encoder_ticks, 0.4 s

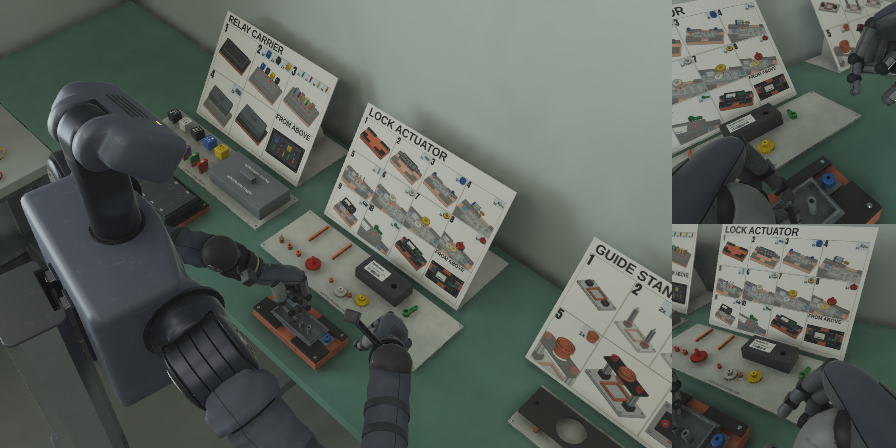R joints 18 55 -46 118 58 -38 39, 421 -112 122, -18 56 -81, 95 31 0, 14, tips 15 26 124, 15 67 125, 6 43 74, -10 40 66, -21 39 60. L joints -3 35 -46 126 1 -53 63, 365 40 72, 4 -45 -89, -99 9 -9, 0, tips 15 -38 124, 17 -55 125, 6 -44 69, -10 -41 62, -21 -39 56. Torso joints 846. Camera -113 -804 1388, 38 56 -73, 82 -57 -1
2249,2674,1525,3393,2713,1620,2490,14,15,26,124,15,67,125,6,43,74,-10,40,66,-21,39,60,2018,2442,1529,3485,2063,1449,2769,0,15,-38,124,17,-55,125,6,-44,69,-10,-41,62,-21,-39,56,846

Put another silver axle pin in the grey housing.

2249,2674,1525,3393,2713,1620,2490,14,14,26,124,15,67,125,6,43,74,-10,40,66,-21,39,60,2018,2438,1527,3480,2062,1449,2769,0,15,-42,123,17,-52,124,6,-43,70,-11,-41,62,-21,-39,56,846
